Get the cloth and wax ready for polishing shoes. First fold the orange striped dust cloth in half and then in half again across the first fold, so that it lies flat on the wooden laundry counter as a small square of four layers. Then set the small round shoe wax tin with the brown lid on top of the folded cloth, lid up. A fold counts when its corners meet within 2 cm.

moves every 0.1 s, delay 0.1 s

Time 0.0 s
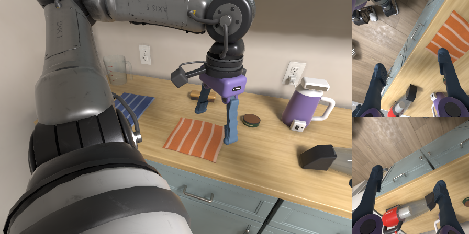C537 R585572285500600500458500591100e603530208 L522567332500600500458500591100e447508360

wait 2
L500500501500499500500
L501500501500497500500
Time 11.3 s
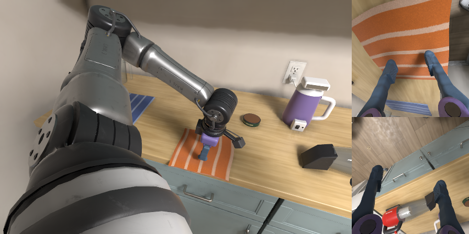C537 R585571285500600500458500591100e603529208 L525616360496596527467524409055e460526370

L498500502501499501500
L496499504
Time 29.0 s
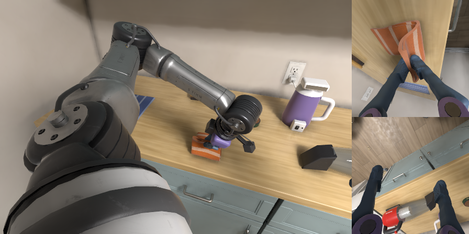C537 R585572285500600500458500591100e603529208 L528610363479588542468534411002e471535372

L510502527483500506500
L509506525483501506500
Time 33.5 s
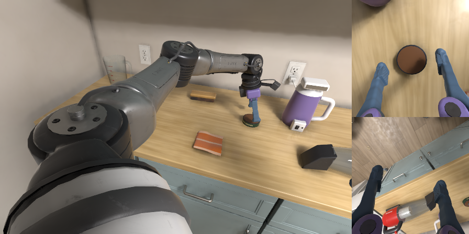C537 R585572285500600500458500591100e603529208 L583613408530595494483500401093e501545368

L500516500
L500511500
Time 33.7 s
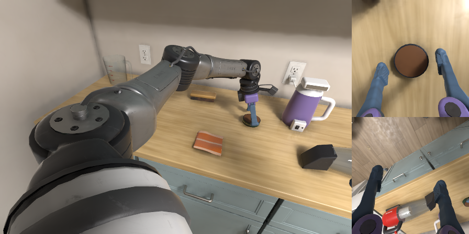C537 R585572285500600500458500591100e603529207 L582620408530595494483499401093e502547367

hold
hold
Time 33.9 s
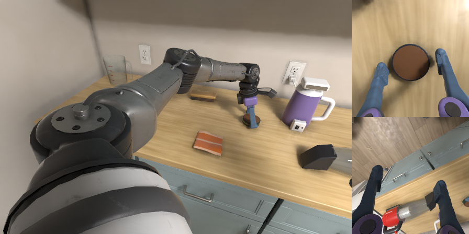C537 R585572285500600500458500591100e603529208 L582622408530595494483499402093e503549367

L500500500
hold
L500500500500500500470
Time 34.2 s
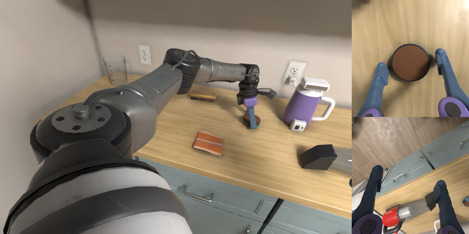C537 R585572285500600500458500591100e603529208 L582623409531595494483500401093e503549367

hold
hold
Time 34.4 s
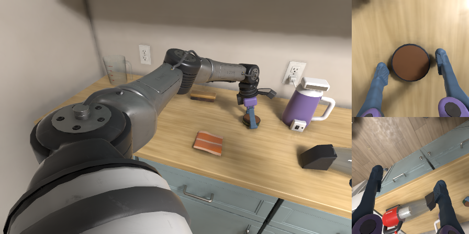C537 R585572285500600500458500591100e603529208 L582623409531595494483500401093e503549367

hold
L500499500
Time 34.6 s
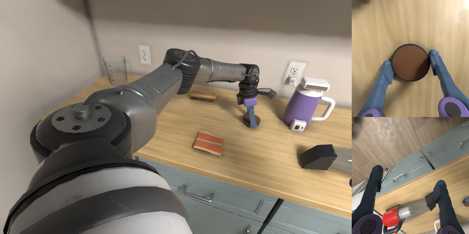C537 R585572285500600500458500591100e603529208 L582623409531595494483500402070e503549367

L500492500
L498484499
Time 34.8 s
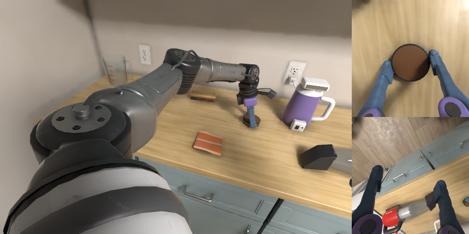C537 R585572285500600500458500591100e603529208 L582623408531595494483499402070e503549367

L487476492
L475472484e457476513
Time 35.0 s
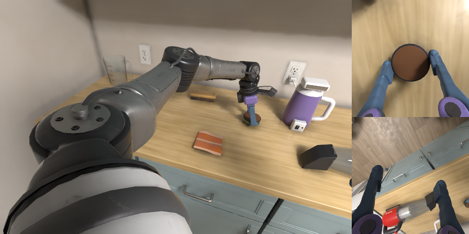C537 R585572285500600500458500591100e603529207 L582620408530595494483499401070e501547367

L465479478
L461490475
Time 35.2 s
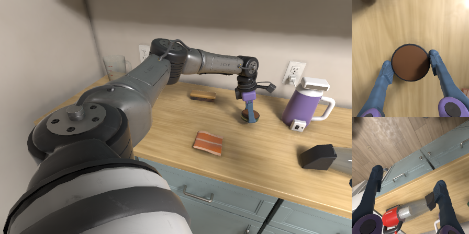C537 R585572285500600500458500591100e603529207 L577613405531595495483500401070e491542370

L459497474
L459500474
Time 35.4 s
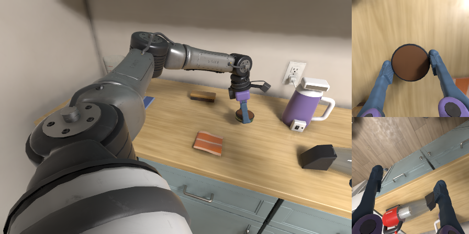C537 R585572285500600500458500591100e603529208 L568611400531595495483500401070e479540372

L459501474
L459501474
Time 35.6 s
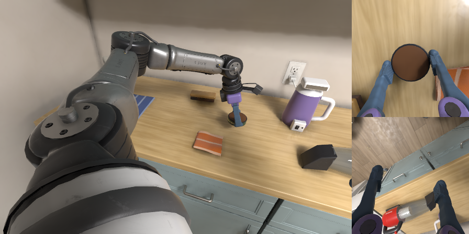C537 R585572285500600500458500591100e603529207 L559611394531595495483500401070e468539372

L459502474
L460505474
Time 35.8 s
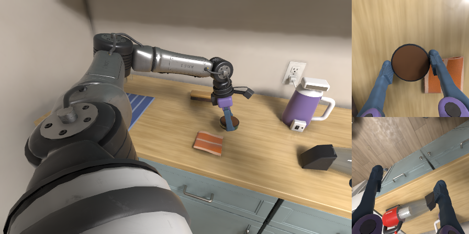C537 R585572285500600500458500591100e603529208 L552611390531595495483500401070e458540370

L463515476
L469524480
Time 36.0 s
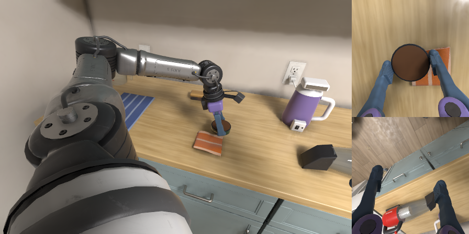C537 R585572285500600500458500591100e603529208 L541612383531595495483500401070e448542368

L482522489
L494516497
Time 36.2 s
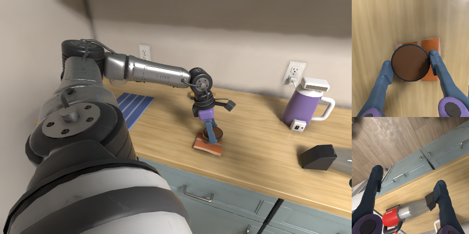C537 R585572285500600500458500591100e603529208 L535615379531595495483500401070e442543365

hold
L500502500
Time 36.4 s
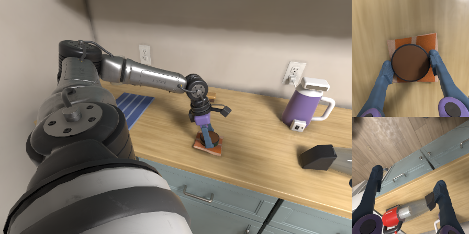C537 R585572285500600500458500591100e603529208 L532620377531595494483500401070e441543365

hold
hold
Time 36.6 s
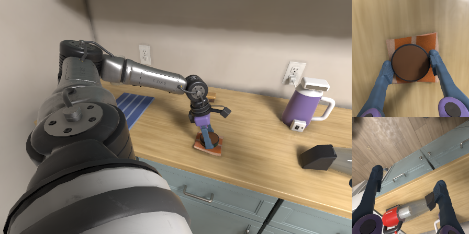C537 R585572285500600500458500591100e603529208 L532621377531595494483499402070e441543365

L500501500500500500518
hold
hold
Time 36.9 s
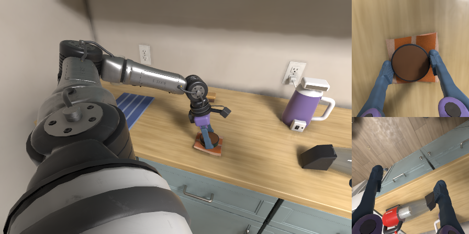C537 R585572285500600500458500591100e603529208 L532621377531595494483499402070e441543365

hold
hold
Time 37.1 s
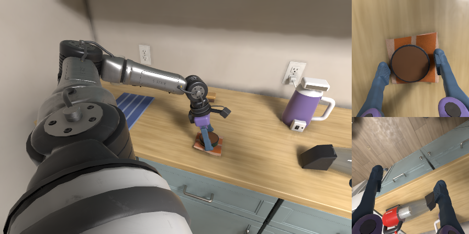C537 R585572285500600500458500591100e603529208 L532621377531595494483499402087e441543365

hold
L500498500
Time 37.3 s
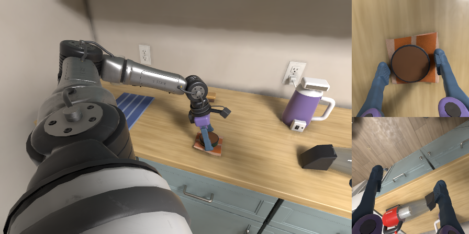C537 R585572285500600500458500591100e603529208 L532621377531595494483499401088e441543365

L499489500
L497477500
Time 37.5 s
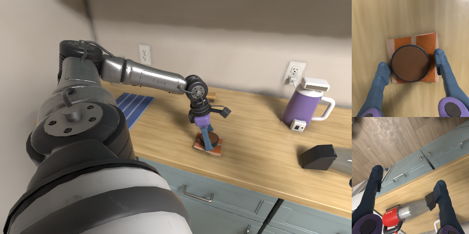C537 R585572285500600500458500591100e603529208 L532621377531595494483499402088e441543365

L494465501
L493457502
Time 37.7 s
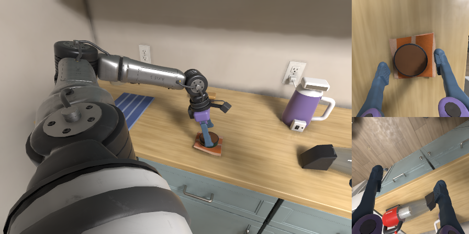C537 R585572285500600500458500591100e603529208 L531614377531595494483499401088e439543364

L493454501e489503493
L494457501e494505495
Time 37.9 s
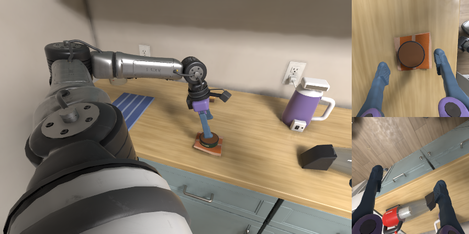C537 R585572285500600500458500591100e603529208 L530606378531595494483500401088e436543362

L496474501
L499492501
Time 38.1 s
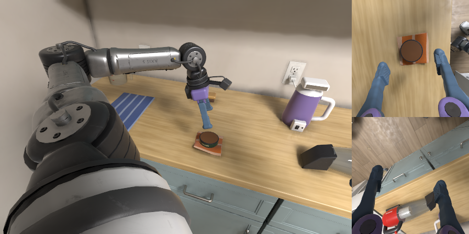C537 R585572285500600500458500591100e603529208 L528595378531595494483500401088e434544361

hold
hold
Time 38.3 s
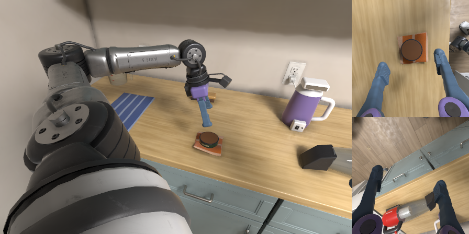C537 R585572285500600500458500591100e603529208 L528594378531595494483500402088e434544361

hold
hold
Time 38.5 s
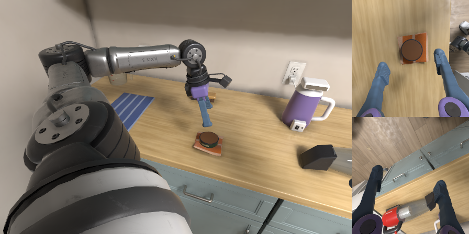C537 R585572285500600500458500591100e603529208 L528594378531595494483499402088e434544361

hold
hold
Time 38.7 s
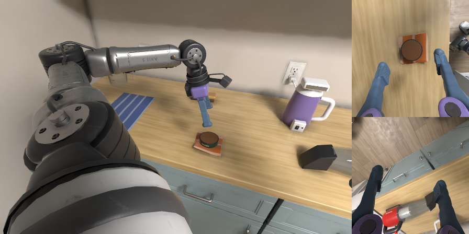C537 R585572285500600500458500591100e603529208 L528594378531595494483499402088e434544361

hold
hold
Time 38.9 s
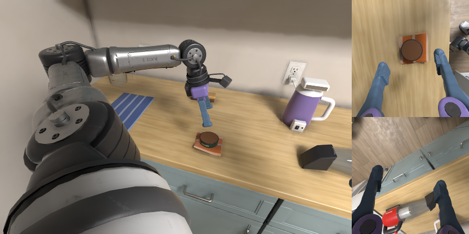C537 R585572285500600500458500591100e603529208 L528595378531595494483499402088e434544361

hold
hold
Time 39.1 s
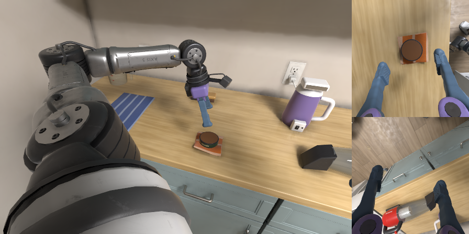C537 R585572285500600500458500591100e603529208 L528595378531595494483499402088e434544361

done
